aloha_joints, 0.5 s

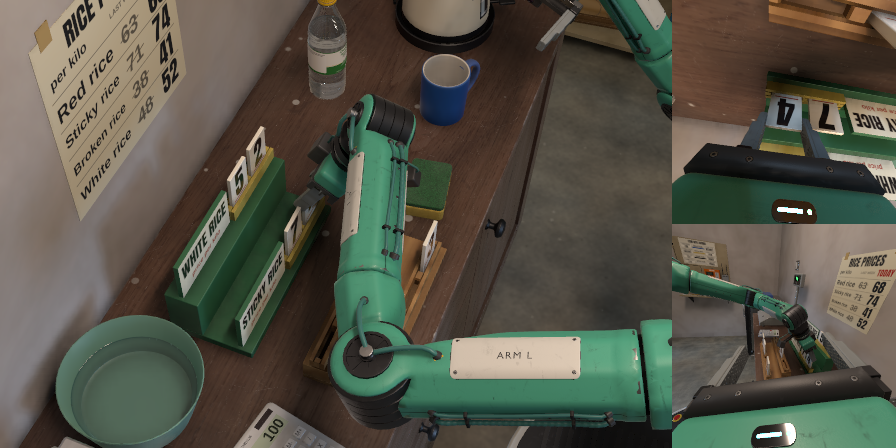R joints 9 34 22 129 -69 76 -49, 444 -255 309, 32 95 -7, 92 -29 28, 110. L joints 74 14 -83 91 46 -84 73, 667 -32 91, 51 -3 -86, 6 100 1, 49. Torso joints 602. Camera 306 908 1316, 20 -58 -79, -95 -33 0
[1.298, 0.245, -1.452, 1.592, 0.796, -1.468, 1.270, 0.44, 0.158, 0.585, 0.391, 2.259, -1.196, 1.335, -0.862, 1.00, 0.602]

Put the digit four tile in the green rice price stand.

[1.291, 0.244, -1.455, 1.589, 0.788, -1.462, 1.271, 0.34, 0.158, 0.585, 0.391, 2.259, -1.196, 1.335, -0.862, 1.00, 0.601]
